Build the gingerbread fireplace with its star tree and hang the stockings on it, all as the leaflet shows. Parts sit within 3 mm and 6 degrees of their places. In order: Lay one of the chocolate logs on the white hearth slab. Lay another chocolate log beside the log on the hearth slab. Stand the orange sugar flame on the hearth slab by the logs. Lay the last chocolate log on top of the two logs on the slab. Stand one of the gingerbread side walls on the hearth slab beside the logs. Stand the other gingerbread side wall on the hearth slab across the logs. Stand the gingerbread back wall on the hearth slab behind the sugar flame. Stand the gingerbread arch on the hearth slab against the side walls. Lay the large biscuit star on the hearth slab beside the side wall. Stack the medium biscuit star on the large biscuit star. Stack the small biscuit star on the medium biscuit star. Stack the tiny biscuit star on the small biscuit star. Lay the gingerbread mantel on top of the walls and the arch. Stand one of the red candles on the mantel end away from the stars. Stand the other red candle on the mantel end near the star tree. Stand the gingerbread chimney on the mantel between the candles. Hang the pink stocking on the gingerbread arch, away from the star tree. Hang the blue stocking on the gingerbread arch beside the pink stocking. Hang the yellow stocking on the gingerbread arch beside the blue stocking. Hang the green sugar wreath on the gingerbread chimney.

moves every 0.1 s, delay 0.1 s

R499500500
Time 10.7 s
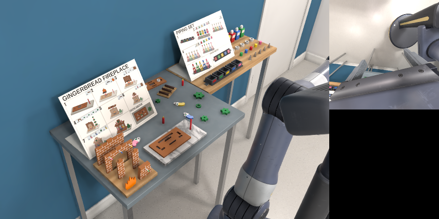C539 R635687462500600500466500406110e574618404

B501497497
B505490491
B511480482
B516470473
B520461465
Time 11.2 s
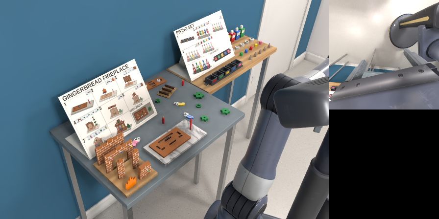C539 R637687466500600500462500408110e574618409

B523453458
B525447453
B527442448
B529441446
B529441447
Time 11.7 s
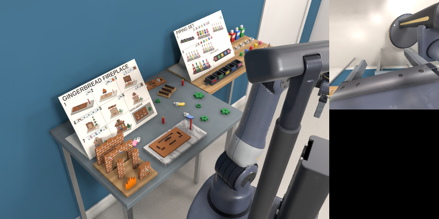C539 R649687487500600500445500417110e577618445

B528441447
B526444450
B524451456
B521458462
B518465468
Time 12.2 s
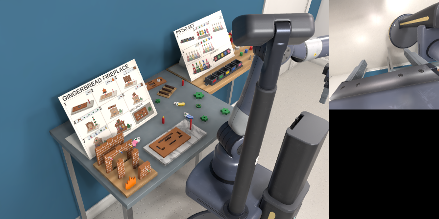C539 R663687503500600500432500427110e584618471

B513475476
B508485485
hold
hold
R498500500 B500500500
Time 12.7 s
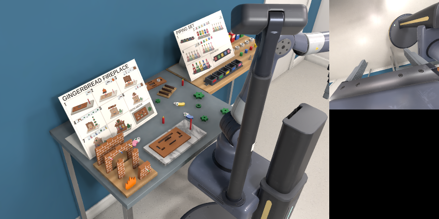C539 R668687507500600500428500431110e588618483

R492503504500498500500
R484506509500495500500
R474508515500491500500
R466511519500489500466
R459514522500487500500
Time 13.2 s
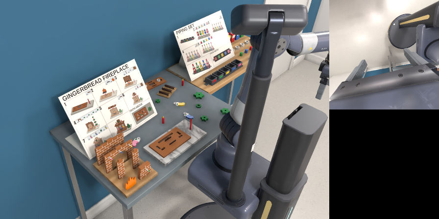C539 R660690512500600500434500425110e584617483

R455516524500486500500
R455516525500486500500
R455516525500486500500
R455516525501485500500
R455516525501485501500
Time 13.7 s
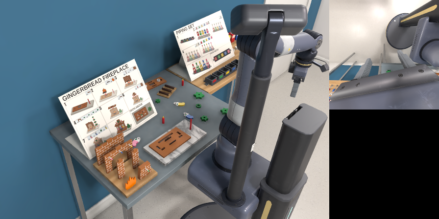C539 R634700527501600500459500409076e571616477

R456516524500486501500
R455517525500486500500
R455516525501486500500
R455516525501486501500
R455516525500485501500
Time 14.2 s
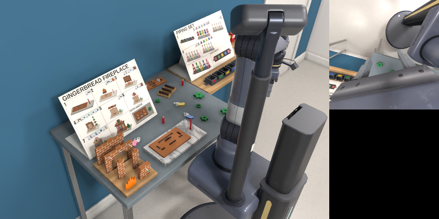C539 R610709541501600500485500401076e569616475

R456517525500485501500
R455517526500486501500
R456516526501486501500
R456516526501486500500
R456516525500486500500
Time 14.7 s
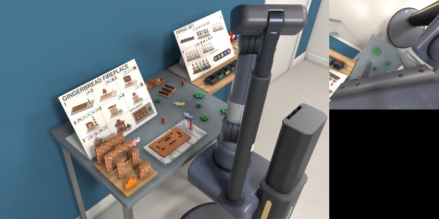C539 R588717553500600500510500400076e572616481

R455516525500485501500
R456516526500486501500
R455517526500486501500
R455517526501485501500
R455517526501485501500
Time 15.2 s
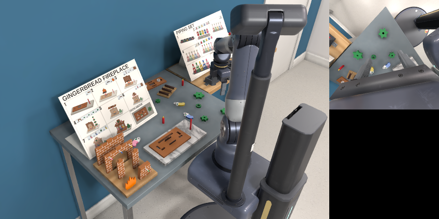C539 R564726567500600499536499407076e570618497

R456516526500486501500
R456516526500486501500
R455517526501486501500
R455517526501486500500
R455516526500485500500
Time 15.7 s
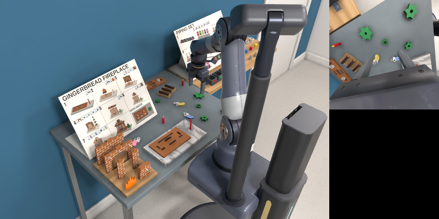C539 R538736582500600500562500421076e558627518

R456516526500485501500
R456517525500486501500
R456517524501486501500
R456516524501486501500
R461514522500487500500
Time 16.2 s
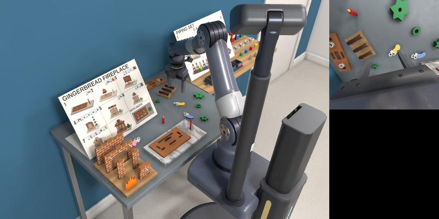C539 R514745596500600500581500441076e544640533

R467512519500489500500
R476509514501492501500
R484505509501495501500
R493502504
R498500500500499500500
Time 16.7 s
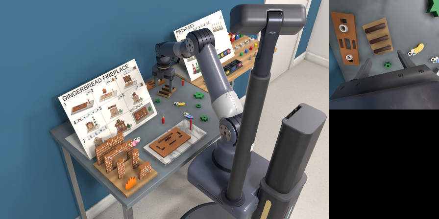C539 R502750603500600500588500452076e537649539

hold
hold
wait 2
R502499500
R502498499
hold
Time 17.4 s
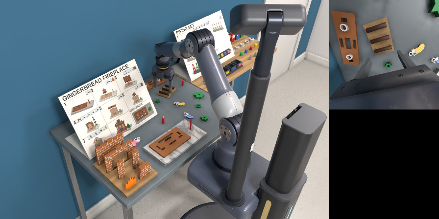C539 R502750603500600500588500453076e537649539

R501499499
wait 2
R502505503
R503512506500501501500
R503518506
R502519503
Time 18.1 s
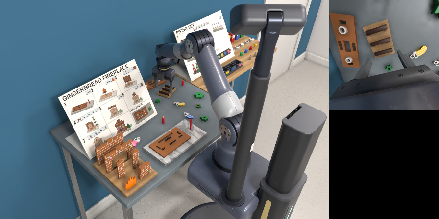C539 R503755605500600500588500452076e537652541

R502517501
R501512500
R501506499
hold
R501499499
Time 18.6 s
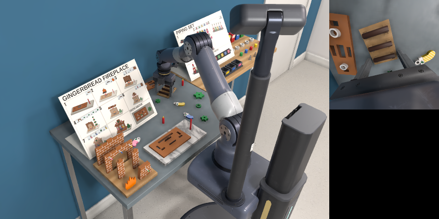C539 R503760605500600500588500452076e536655543

R501499500500500500479
hold
hold
hold
hold
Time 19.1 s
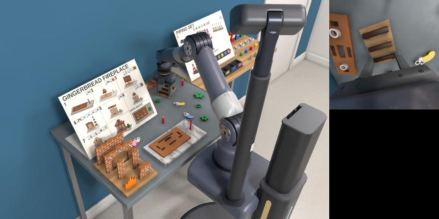C539 R503760605500600500588500452059e536655543

R500499499
hold
hold
hold
R501492497501501500500
R502486494501503500500
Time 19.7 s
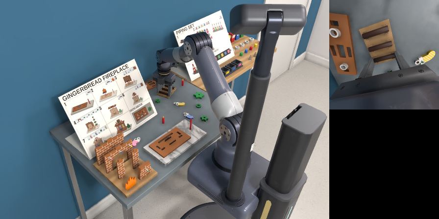C539 R503759605500600500587500451059e536654543

R503485484500510500500
R503489472499517500500
R504490460500524500500
R505489453500529500500
R506487449499531500500
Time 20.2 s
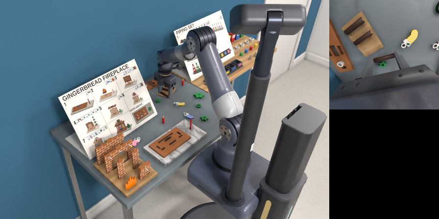C539 R504754591500600501569501428059e538645535

R506487447499533500500
R506488448500533500500
R506488447500533500500
R505489447499532500500
R505490447499532500500
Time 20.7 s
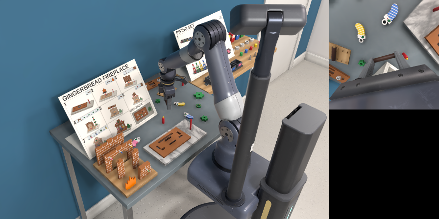C539 R507747560500600501510501400059e543628513

R505492446499532500500
R504495447499530500500
R503499447499529500500
R502501446499528500500
R501503448500526500500
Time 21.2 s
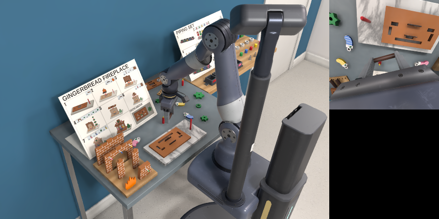C539 R508745534500600500460500409059e548622499

R501504451500524500500
R501505460499520501500
R500506470499516501500
R500510482499510500500
R500512491
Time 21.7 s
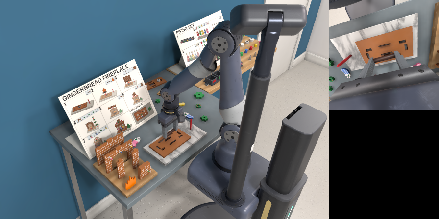C539 R508748512500600500429500430059e550620489

R501508497
hold
R500500501
R500500501
hold
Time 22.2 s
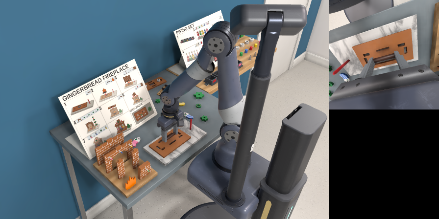C539 R508751511500600500428500431059e547620490

hold
hold
R500500501500501500500
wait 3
R500505501
R499510501
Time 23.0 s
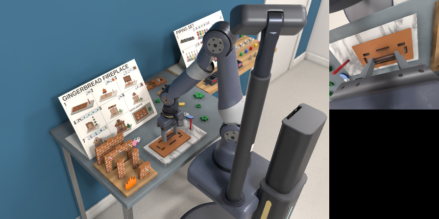C539 R507751511500600500427500431059e547621490

R499511501
R500508500
R501504500
R500501500
hold
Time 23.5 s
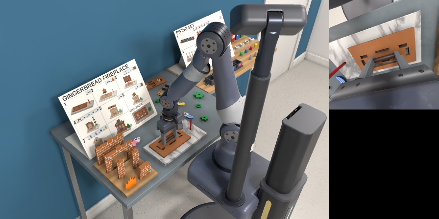C539 R507756511500600500427500431059e542622493

hold
R501500500500499500511
hold
hold
hold
hold
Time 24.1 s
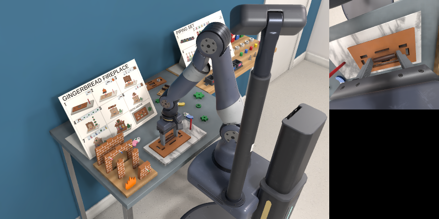C539 R507756511500600500428500431070e542622493

hold
hold
hold
hold
R500492502500501500500
R500485505500502500500
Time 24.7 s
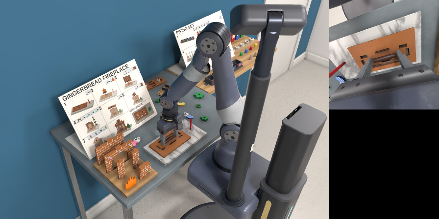C539 R507756511500600500428500431070e542622493

R501486513500505500500
R501490524499509500500
R500492537500514500500
R501493546500517500506
R502493550500519500500
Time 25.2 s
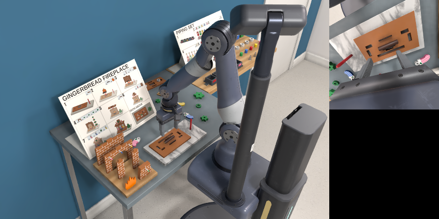C539 R507749521500600499419500441070e547621495

R501493553500520500500
R500494554501520500500
R500496554501520499500
R500498554501520499500
R499500553501519500500
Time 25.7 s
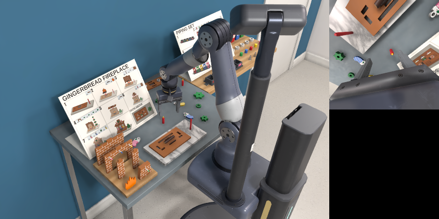C539 R508746550500600499403500475076e545625508

R498502554501519500500
R498503553501519500500
R497504553501519500500
R497504554500519500500
R498504553500518500500
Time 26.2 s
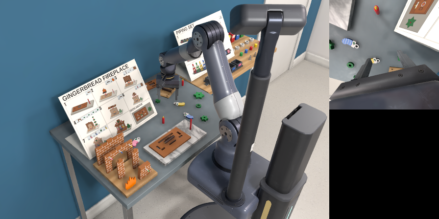C539 R507748582500600499401500515076e541638528

R498505552501518500500
R498504548501517500500
R498503542501515500500
R499502530501511501500
R499501519501507501500
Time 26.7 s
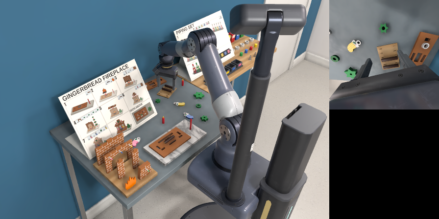C539 R506750608500600499410501544076e539652542

R500500509
hold
hold
R500499499500500500500
hold
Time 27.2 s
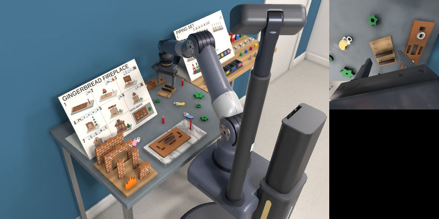C539 R506750612500600500412500548076e539653544

R501503500
R503509500
R503514500
R502517499
R501516499
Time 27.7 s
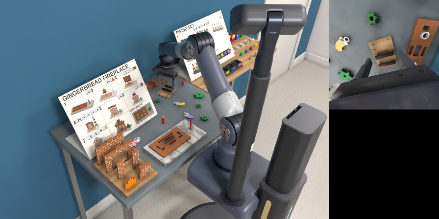C539 R506756612500600499412500548076e538656546

R501513499
R501508499
R501503499
hold
hold
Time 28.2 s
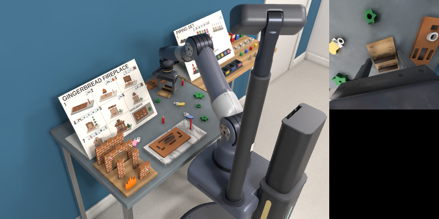C539 R506760612500600500412500548076e538658547

R500499499500500500479
hold
hold
R501499500
hold
hold
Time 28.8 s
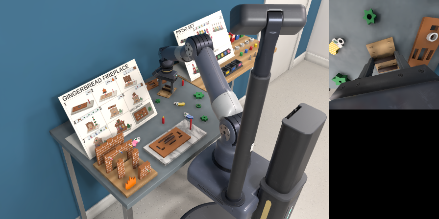C539 R506760612500600499412500548059e538658547

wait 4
R501499498
hold
hold
hold
R500492498
R501485494500498500500
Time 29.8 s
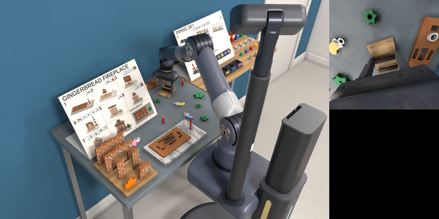C539 R506760612500600499412500548059e538658547

R502485484500494500500
R503490473500490500500
R504491462500486500500
R505490454500482500500
R506490449500481500500
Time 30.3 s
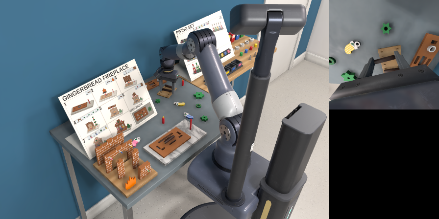C539 R507754601500600500406500535059e539648539

R506490448499481500500
R505490447499480500500
R505490448499480500500
R506490448500480500500
R506490448500480500500
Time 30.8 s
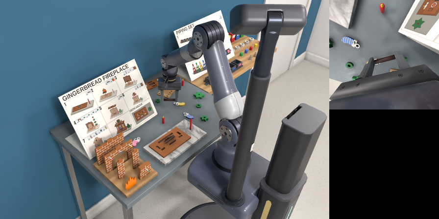C539 R509749573500600500400500499059e543633521

R505491448499481500500
R504493448499482500500
R503495447499482500500
R502497447499482500500
R501499448499483500500
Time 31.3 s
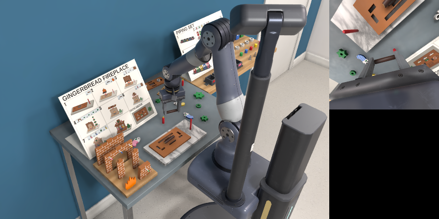C539 R511745541500600500408500460059e549622500

R500501449499485500500
R499503449499486500500
R498504452500487500500
R499505460499489500500
R499506469499491500500
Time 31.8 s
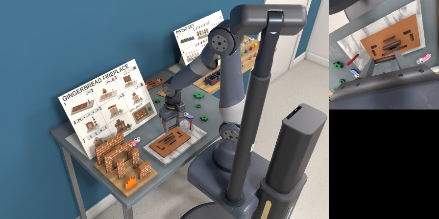C539 R510747514501600500423501437059e552619489

R499510482499495501500
R500512492499498500500
R500508498500499500500
hold
hold
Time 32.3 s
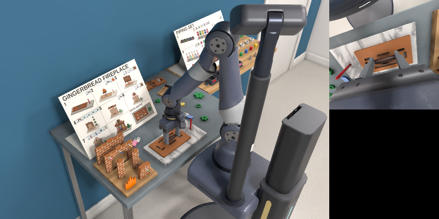C539 R510751507501600499428500431059e548620489

R501499501
hold
R501502501
R502507502
R503510502
R502509501
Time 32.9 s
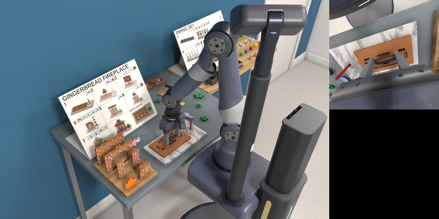C539 R510753508501600499428500431059e546621490

R501506500
hold
hold
R501500500
hold
R501500500500500500511
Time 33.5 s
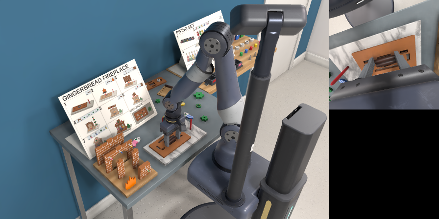C539 R510755508500600499427500431059e544621491

hold
hold
hold
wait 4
R500500501
hold
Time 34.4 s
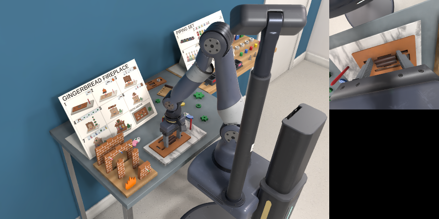C539 R510755508500600499427500431070e544621491

hold
hold
R500492500
R499484497500498500500
R495483488500491501500
R490485478500484501500
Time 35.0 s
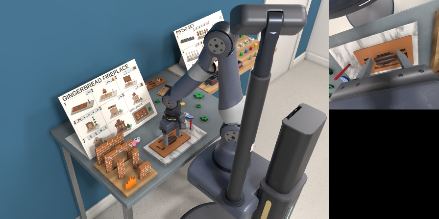C539 R509750506500600500432500427070e549620488

R484484468500477500500
R481483461499473500460
R479482457499470500460
R478481454499468500460
R478481454500468500467
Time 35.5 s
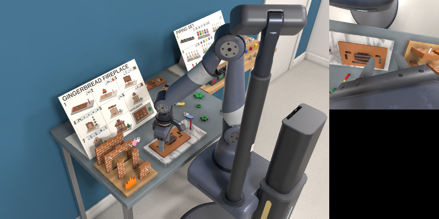C539 R498741485500600500476500403048e553618480

R478481455499468500500
R476485456499468500500
R473490456499467501500
R469498459499468501500
R465504462499469500500
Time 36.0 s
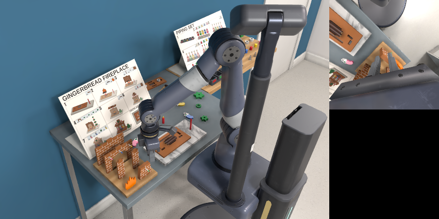C539 R484735461500600500536500407024e546620473

R464507469499472500500
R467506476499477500500
R475503485500484501500
R483501491500490501500
R492500496
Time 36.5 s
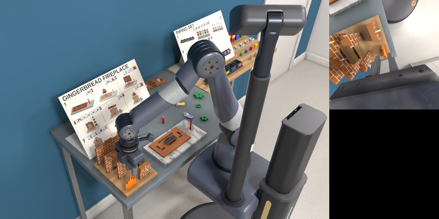C539 R468737449500600500568500427024e532626467

R498500499499499500500
hold
hold
R501507501500500501500
R502516502501499501500
